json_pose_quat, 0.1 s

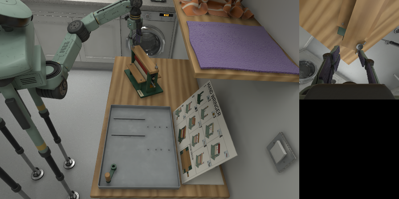R 738 301 227, 0 -1 -100, -90 -44 0, 51. Base. Camera 371 -828 890, 29 64 -71, 93 -35 7
{"arm": {"position": [0.738, 0.301, 0.227], "rotation": [0.004, 0.848, -0.531, 0.003], "gripper": 0.051}, "base": [0.000, 0.000, 0.000]}

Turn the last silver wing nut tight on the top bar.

{"arm": {"position": [0.758, 0.303, 0.229], "rotation": [0.001, 0.848, -0.530, 0.001], "gripper": 0.050}}
